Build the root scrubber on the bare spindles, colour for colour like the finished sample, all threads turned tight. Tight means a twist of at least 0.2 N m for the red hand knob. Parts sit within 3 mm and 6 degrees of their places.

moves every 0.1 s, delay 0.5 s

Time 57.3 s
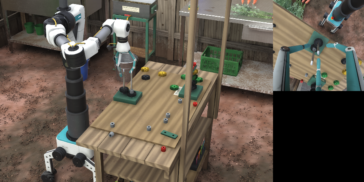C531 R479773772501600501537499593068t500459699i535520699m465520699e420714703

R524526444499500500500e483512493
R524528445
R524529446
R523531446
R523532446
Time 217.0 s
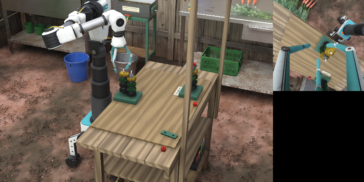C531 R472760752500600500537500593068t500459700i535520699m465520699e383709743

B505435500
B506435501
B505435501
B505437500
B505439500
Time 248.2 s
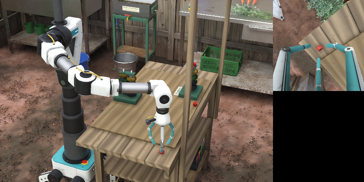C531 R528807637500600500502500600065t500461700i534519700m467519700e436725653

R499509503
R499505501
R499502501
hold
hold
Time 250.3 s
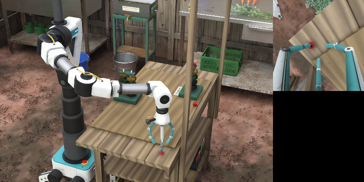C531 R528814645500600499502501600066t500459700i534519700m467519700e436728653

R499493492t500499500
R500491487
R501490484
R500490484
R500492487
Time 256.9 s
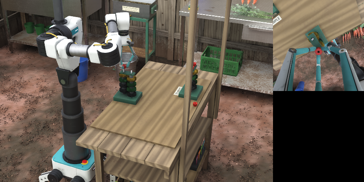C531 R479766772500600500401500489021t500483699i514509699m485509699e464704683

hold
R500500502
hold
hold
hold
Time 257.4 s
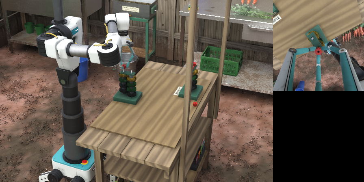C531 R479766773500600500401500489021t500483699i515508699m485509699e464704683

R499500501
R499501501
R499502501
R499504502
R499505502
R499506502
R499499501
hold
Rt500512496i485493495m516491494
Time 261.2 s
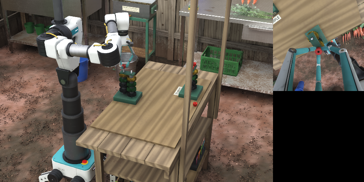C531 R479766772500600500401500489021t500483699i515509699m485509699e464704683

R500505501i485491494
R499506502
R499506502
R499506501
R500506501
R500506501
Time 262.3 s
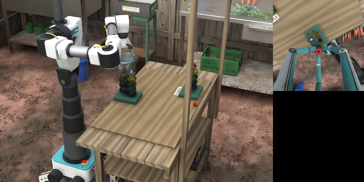C531 R479770772500600500401500489021t500483699i515508699m485509699e464706683

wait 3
R499500501500502500500
R499500501500509500500
R499500501500519500500
R499499501500536499500i484493495m515489494
R499500501500551499500
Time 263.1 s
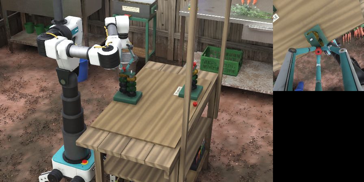C531 R479770772500600500401500489021t500483699i515508698m485509699e464707683

R499500501500561500500
R499500501500565500500
R499500501500565500500
R499500501500565500500
R499500501500565500500e498490498
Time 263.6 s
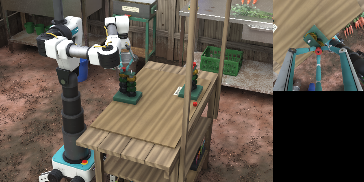C531 R479770772500600500400500510021t500483699i515508699m485509699e463706682

R499500501500565500500
R499500501500565500500
R499500501500565500500t500510497i485491494m516489493
R499500501500565500500
R499500501500565500500
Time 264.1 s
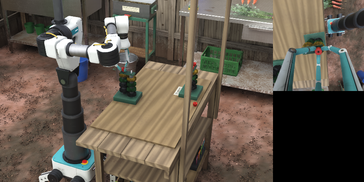C531 R479770772501600500451500587021t500483699i514509699m485508699e463704682

R499500501500565500500
R499500501500565500500e498488500
R499500501500566500500
R499500501500566500500
R499500501500565500500
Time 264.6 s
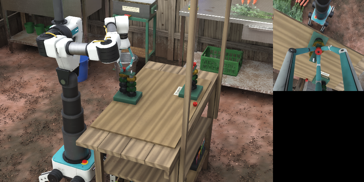C531 R479770772500600500554500584021t500483699i515508699m485509698e462699682

R499499501500565500500
R499499501500565500500i482493494m514489494
R499500501500565500500e496486499
R499500501500565500500
R499500501500560500500
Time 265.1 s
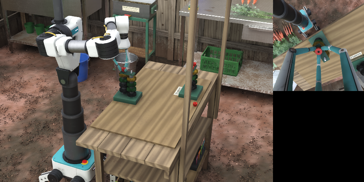C531 R479770772500600500600500500021t500483699i515508699m486509698e462694682

R499499501500541500500
hold
hold
hold
Ri483494494m513489495
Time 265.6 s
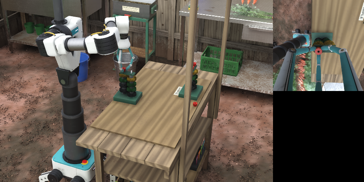C531 R479770772500600500563500422021t500483699i515508699m486509698e461689683

Rt500505499i492497498m506495498
Rt500499500i500500501m500501500
R499500501i501500500m499501500
Rt500499500i501501500m499501500
Rt500498500i501501499m498501500
Ri501501500
hold
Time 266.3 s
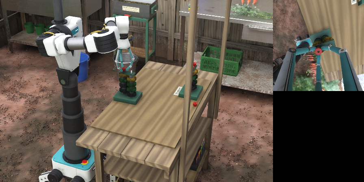C531 R479770772500600500532500405023t500482699i516508699m485509699e460687683

Rt500499500i501501500m499500500
R500499502499496500500t500499500i502501500m498501500
R500499502499488500500t500499500i502502500
R499499502500472500500t500499500m498501500
R499499501500455500500m499500500
R499499501500442500500m499500500
R500499501500437500500m499500500
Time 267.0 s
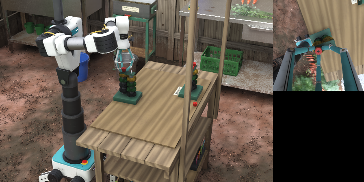C531 R478771772500600500532500405029t500479699i518510699m483511699e460687683

R500499502500435500500m499500500
R499499502500434500500m500500501
R499499501500434500500e501511498
R499499502500434500500
R500499502500435500500
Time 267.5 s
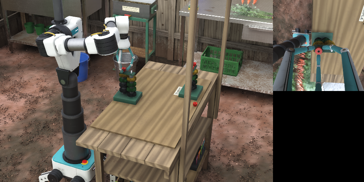C531 R478770772500600500565500424033t500477699i520512699m481511699e461690683

R500499502500434500500
R499500501500434500500
R499499501499434500500
R499499501499435500500
R499499502500434500500e501508501
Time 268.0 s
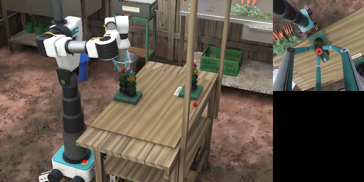C531 R478770772500600500597500522033t500477699i520512699m480511700e462695682

R500499502500434500500
R500499502500434500500
R499499502500435500500
R499499502500434500500
R499499501500434500500
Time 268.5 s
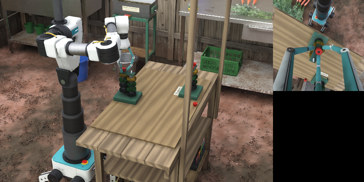C531 R478770772500600500534500594033t500477699i520512699m480511700e463700682

R499499501500434500500
R499499501500435500500e500507500
R500499501500434499500
R500499502500434499500
R499499502500434500500
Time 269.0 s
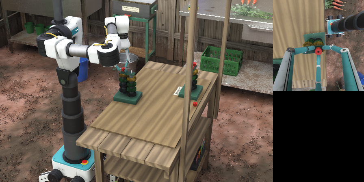C531 R479770772500600500439500579033t500477699i520512699m480511700e463704682

R499499502499434500500
R499499501499435500500
R500499501500435500500e499504498
R500499501500435500500
R500499501500448500500
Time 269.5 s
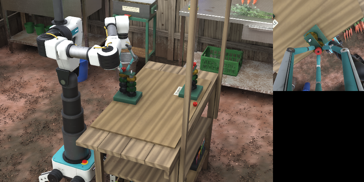C531 R479770772500600500400500500033t500477699i520512699m480511700e463708682

R499500502500469500500
hold
hold
hold
Rm501500500
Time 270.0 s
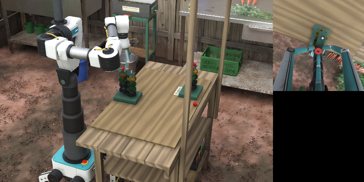C531 R479770772500600500454500411033t500477699i520512699m480511700e464710683

Rt500504500i496498500m505497500
hold
Rt500504500i496498500m505497500
Rt500500501i496498500m503498500
Ri499500500m502499499
Rt500506498i493496498m508495497
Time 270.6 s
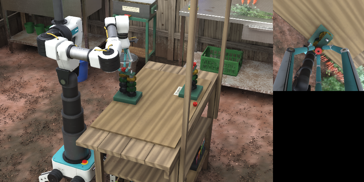C531 R478770772500600500480500402033t500478699i520512699m481511700e464711683

Rt500511496i487492495m514492494
Rt500514495i483490493m518490493
R500499501500514500500
R500499501500536500500t500512496
R500499501500556500500t500509497i486493495m514491494
R500499501500565499500t500507498i489495496m512493496
R500499501499567499500t500508498i488494496m513492495
R500499501499567500500t500510497i487493495m515491494
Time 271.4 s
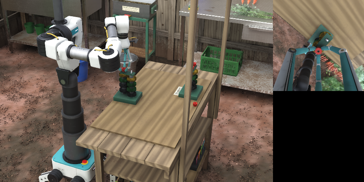C531 R479770772500600500479500402021t500482699i515509699m486508699e464711683

R500499501500567500500t500512496i485492494m517490493
R500499500500567500500i484492494
R499499500500568500500
R499499500500568500500
R499499500500568500500e498487498
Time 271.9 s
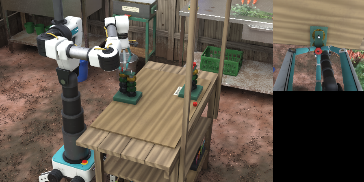C531 R478770772500600500418500443022t500482699i515508699m486508699e464709683

R499499500499567500500
R499499500499567500500
R499499500500567500500
R499499500500567500500
R498499500500568500500
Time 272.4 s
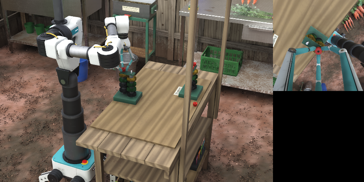C531 R479770772500600500405500531021t500482699i514509699m486508699e463706682

R498499501500568500500
R498499501500568500500
R498499501500567500500t500510497m518489492
R498499501500567500500
R498499501500567500500
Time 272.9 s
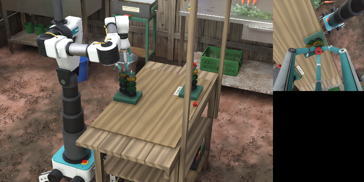C531 R479770772500600500487500599021t500483698i514509699m486509699e463701682

R498498501500567500500e498486502
R498499501500567501500
R499499502500567500500i482492493m517488493
R499499502500568500500
R499499502500568500500
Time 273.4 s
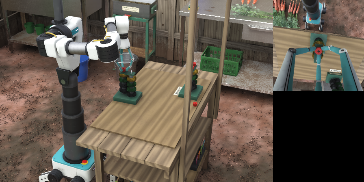C531 R479770772501600500572499570021t500483698i515509699m486509699e462697682

R499498501500568500500t500506499i487495496m512492496
R499498502500567500500e496484500
R499499501500553500500
R499499502500531500500t500507498
hold
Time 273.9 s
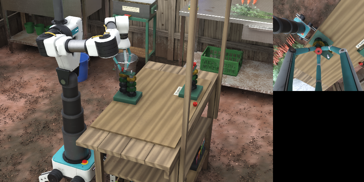C531 R479770772500600500597500475021t500483698i515509699m487508699e461692682

hold
hold
hold
hold
Rt500505499i491497498m509494497
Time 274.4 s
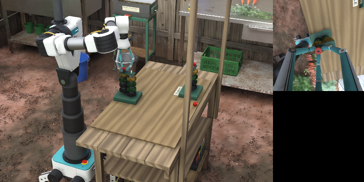C531 R479770772500600500534500406022t500482699i515509699m486508699e460687683

Rt500501499i497499499m503498499
Rt500499500i501500500m499500500
Rt500499500i501501500m499501500
Rt500498500i501501500m498501500
Rt500497500i502501500m498501500
hold
Rm497502500
R499499501500498500500i501501500
R499499501500492500500i501501500m497501500
R499499501500481500500t500499500
R500499501500463500500i501500500
R500499501500448500500
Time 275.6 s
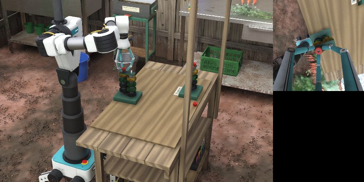C531 R479770772500600500532500405030t500478699i518511699m483510700e460686683

R500500502500439500500
R500500502500435500500
R499499502500434500500
R499499501500434500500
R499499501500434500500e501509499
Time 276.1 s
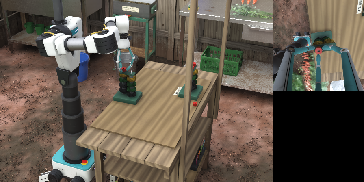C531 R479770772500600500558500419034t500477699i520511699m480512700e460688683

R499499501500434500500
R500499502500434499500
R499500502500435499500
R499500502500435500500
R499499501499434500500
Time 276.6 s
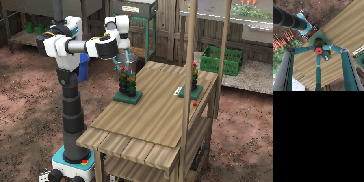C531 R478770772500600500600500503034t500477699i520511699m480512700e462694682

R500499502499434500500
R500499502499434500500
R500499501500434500500
R499499501500434500500
R499499501500435500500e500508498
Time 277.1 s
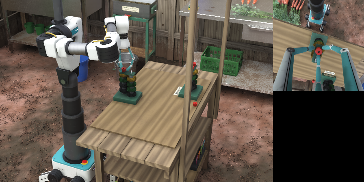C531 R478770772500600500560499580034t500477699i520511699m480512700e462699682

R499499502500435500500
R499500502500434500500
R499500502500434500500
R500499501500434500500
R500499501500434500500
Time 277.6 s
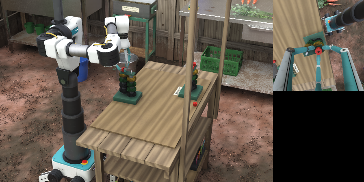C531 R479770772500600500455500589034t500477699i520511699m480512700e463703682

R499499502500434500500
R499500502500434499500e500506500
R499499502500435499500
R500499501500435499500
R500498501500434500500
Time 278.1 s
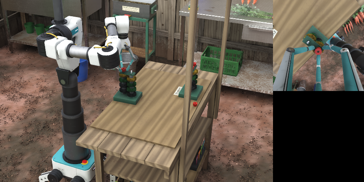C531 R479770772500600500400500510034t500477699i520511699m480512700e463707682

R499499501499439500500
R499500501499459500500
R499500502500480500500
hold
hold
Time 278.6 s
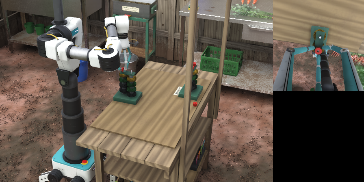C531 R479770772500600500430500428034t500477699i520511699m480512700e464710683

hold
Rt500503500i497499500m503498500
R500499501t500504500i496498500m505497500
R501499501t500504500i496498500
Rt500504500i496498500m505497500
